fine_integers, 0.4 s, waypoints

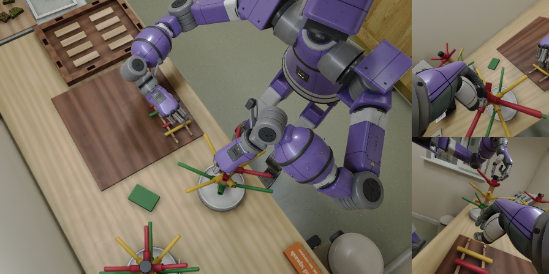R 421 -181 102, -23 44 -87, 20 89 40, 14, tips 15 32 124, 24 61 125, 6 61 125, -10 40 66. L 472 64 258, -16 1 -99, -95 26 16, 22, tips 14 -26 123, 23 -61 125, 5 -65 124, -10 -43 56. Base. Camera 817 237 1266, -32 -25 -92, -72 69 6
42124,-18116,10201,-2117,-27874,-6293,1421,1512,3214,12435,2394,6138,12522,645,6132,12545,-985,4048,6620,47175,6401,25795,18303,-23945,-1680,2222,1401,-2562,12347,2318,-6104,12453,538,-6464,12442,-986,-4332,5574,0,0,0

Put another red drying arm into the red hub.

42960,-21586,5696,-2723,-29086,-3457,1417,1548,3234,12434,2392,6095,12525,718,6116,12559,-990,4035,6559,47101,6433,25198,18237,-23863,-1868,758,1763,-5362,11349,2202,-5317,12208,599,-5419,12174,-985,-4340,5577,-7,-6,-2
